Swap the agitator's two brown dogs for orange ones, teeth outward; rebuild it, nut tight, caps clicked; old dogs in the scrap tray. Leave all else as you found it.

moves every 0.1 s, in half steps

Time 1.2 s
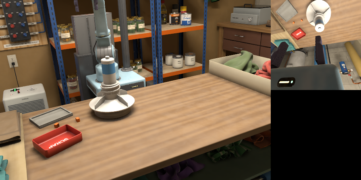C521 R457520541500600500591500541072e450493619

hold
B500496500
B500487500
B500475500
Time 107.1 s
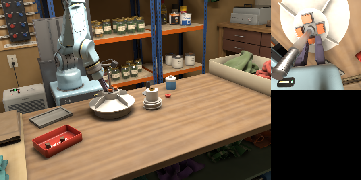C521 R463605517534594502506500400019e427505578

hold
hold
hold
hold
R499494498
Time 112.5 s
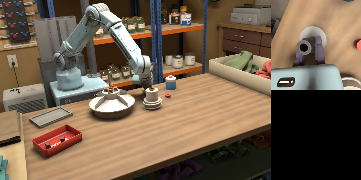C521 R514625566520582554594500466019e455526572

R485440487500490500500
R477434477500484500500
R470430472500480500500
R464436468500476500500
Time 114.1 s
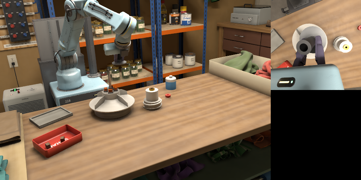C521 R480575532482582554595500532019e433518562

R454468455500482500500
R460480459501488502500
R467494464501492502500
R480508478
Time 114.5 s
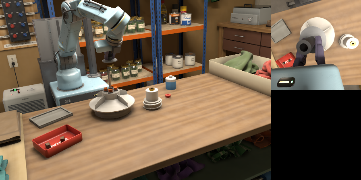C521 R471570523476582552591500542019e430519558

R489522490
R497530497
R500524500
R500514500
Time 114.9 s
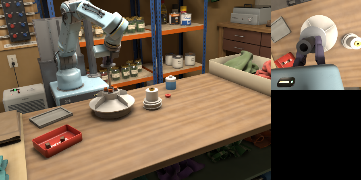C521 R470575522476582552591500542019e430520557

hold
hold
hold
R500502500
R500506500
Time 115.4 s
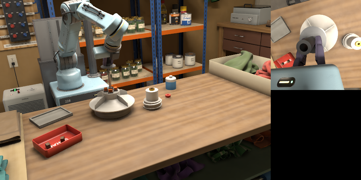C521 R470576521476582552591500542019e430520557

R499510498
R499510498
R500510500
R500510500
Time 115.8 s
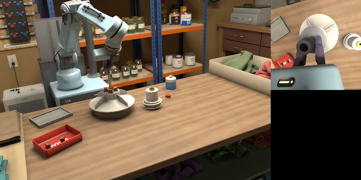C521 R470579521476582552591500542019e430521557

R502510499
R500510500
R500510500
R500510500
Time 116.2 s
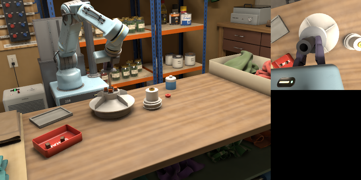C521 R470581521476582552591500542019e430521556

R500510500
R500508500
R500510500
R500510500
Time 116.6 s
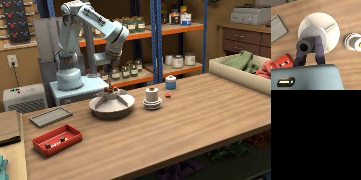C521 R470583521476582552591500542019e430522556

R500510500
R500510500
R500510500
R500510500
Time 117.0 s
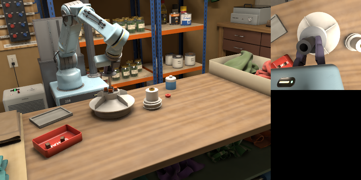C521 R470585521476582552591500542019e431522556

R500510500
R500510500
R500510500
R500510500
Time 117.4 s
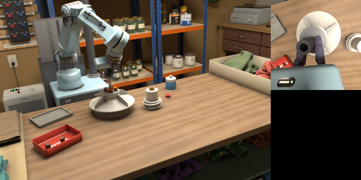C521 R470588521476582552591500542019e431523555

R500508500
hold
hold
hold
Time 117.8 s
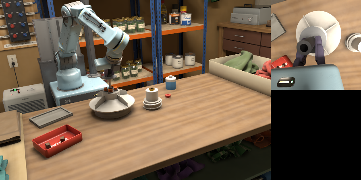C521 R470589521476582552591500542019e431523555

R500510500
R500522500
R500536500
R500544500
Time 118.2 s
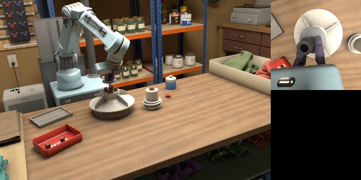C521 R470594521476582552591500542019e431524554

R500542500
R502530499
R500520500
R500512500
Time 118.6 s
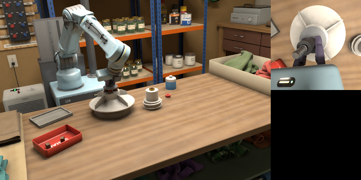C521 R470601521476582552591500542019e432527552

hold
hold
R500500500
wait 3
R500500500500500500540
R500500500500500500540
R500500500500500500540
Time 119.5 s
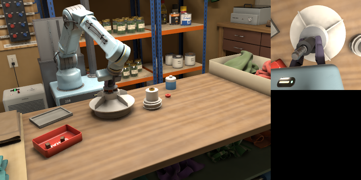C521 R470601521476582552591500542030e432527552

R500500500500500500540
R500500500500500500529
hold
hold
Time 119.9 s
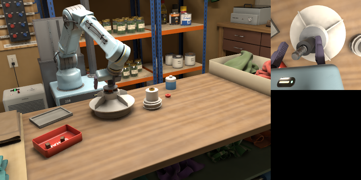C521 R470601521476582552591500542072e432527552

hold
R502498499
R505492502
R508478503
R503454503
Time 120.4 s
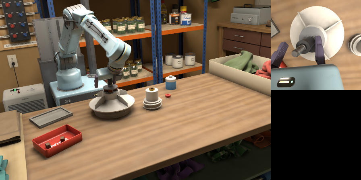C521 R471598522476582552591500542072e433526553

R500434500
R500418500
R503416501
R511430504499500498500
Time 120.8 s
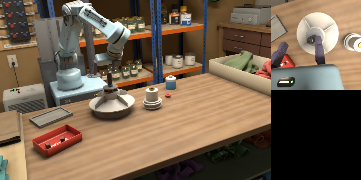C521 R471582522476582552591500542072e431522556

R528454505494500496500
R560478507487500495500
R585500511478500490500
R603522512472500486500
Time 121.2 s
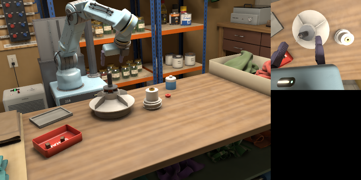C521 R483576523480588543591500542072e436522560

R610534513467500484500
R614548511465500485500
R609556509464502483500
R602564508464502483500
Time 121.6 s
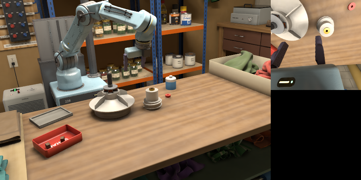C521 R507586526491598519591500542072e447524565

R588572507469502485500
R568578505475502489500
R542572501483500490500
R517554499491500495500
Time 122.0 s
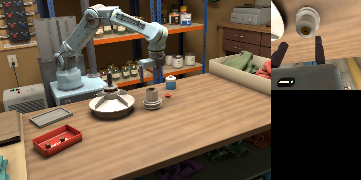C521 R522601527499600501591500542072e455529568

R504532498
R500514500
hold
hold
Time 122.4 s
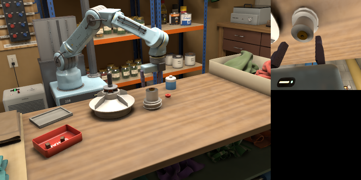C521 R523605527500600500591500542072e455530568

hold
R499512498
R499524498
R499540498
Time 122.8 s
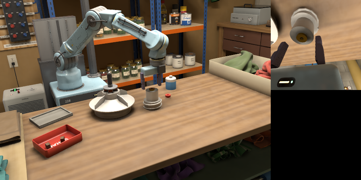C521 R523609527500600500591500542072e456531567

R499548498e502516484
R497540497
R494530496
R493518499
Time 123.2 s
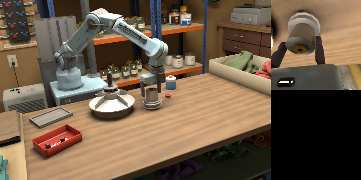C521 R522617527500600500591500542072e456533565

R494510496
R497504497
hold
hold
hold
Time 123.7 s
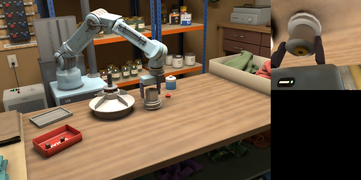C521 R521618526500600500591500542072e456534564

R500500500500500500474
hold
hold
hold
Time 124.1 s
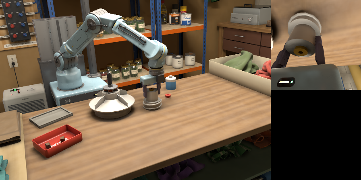C521 R521618526500600500591500542058e456534564

hold
hold
hold
hold
R501496502
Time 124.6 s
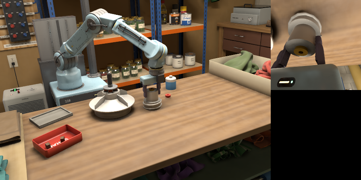C521 R521618526500600500591500542057e456534564

R501490502
R500478500
R499464498
R497448499
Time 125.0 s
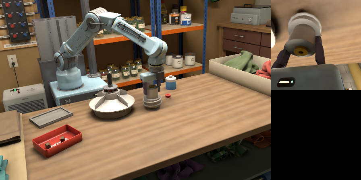C521 R521613526500600500591500542057e455532565

R496434500
R491426500
R485422500
R478420499
